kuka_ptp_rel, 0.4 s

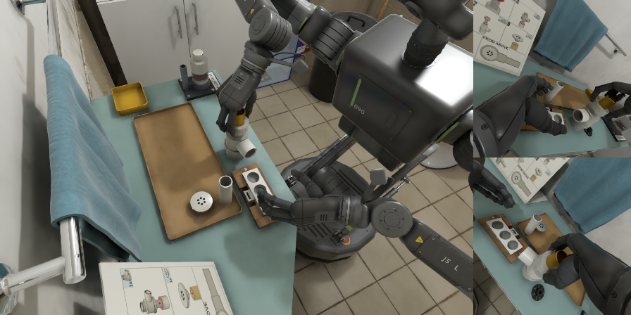R joints 147 58 -110 135 83 -70 67, 440 -175 899, -1 0 -100, 98 20 -1, 45, tips 12 17 124, 24 77 125, 5 77 125, -10 43 56, -22 42 51. L joints 81 58 -77 137 25 -32 132, 456 13 875, 0 -94 -34, -100 0 0, 85, tips 15 3 124, 21 -96 126, 4 -97 126, -13 -97 122, -28 -97 106. Torso joints 123. Base. Camera 714 182 1392, -35 -45 -82, -82 57 4

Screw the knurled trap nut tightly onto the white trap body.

R: PTP_REL {A1 -7.76, A2 5.05, A3 4.80, A4 -10.15, A5 24.14, A6 8.69, A7 -57.34}
R: GRIP(30.5)
R: SET_thumb({thumb_x -1.1, thumb_y 0.1, thumb_z -0.1})
L: PTP_REL {A1 0.11, A2 0.00, A3 0.00, A4 0.02, A5 0.09, A6 -0.03, A7 -0.01}
